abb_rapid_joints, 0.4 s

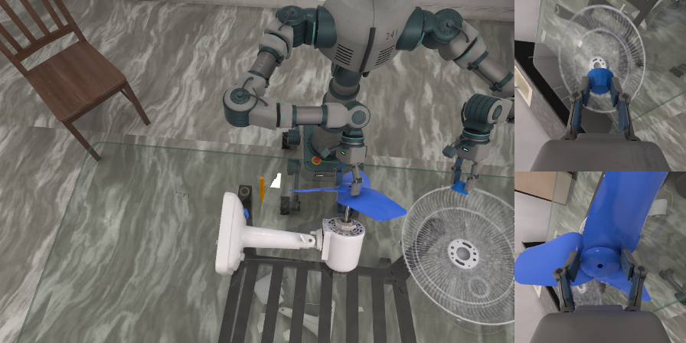R joints 94 28 -92 122 -133 91 -23, 508 -50 238, 68 0 -74, -65 -46 -60, 67. L joints 60 54 -40 128 -126 103 -8, 497 271 279, 57 6 -82, -71 -46 -53, 33. Torso joints 340. Base. Camera 939 -269 1204, -44 -5 -90, -5 100 -2
T_ROB_R: MoveAbsJ [93.8,28.3,-92.1,122.1,-132.8,91.4,-23.3], vmax, fine, tool0;
T_ROB_R: g_MoveTo 67.5;
T_ROB_L: MoveAbsJ [60.4,54.1,-40.4,128.3,-125.6,103.2,-8.5], vmax, fine, tool0;
T_ROB_L: g_MoveTo 32.5;
Set_torso [340.4];
Set_base [0.0,0.0,0.0];

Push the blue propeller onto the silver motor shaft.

T_ROB_R: MoveAbsJ [93.2,28.4,-92.5,121.1,-133.7,90.4,-23.8], vmax, fine, tool0;
T_ROB_R: g_MoveTo 57.8;
T_ROB_L: g_MoveTo 23.0;
Set_base [-0.1,-0.1,0.0];
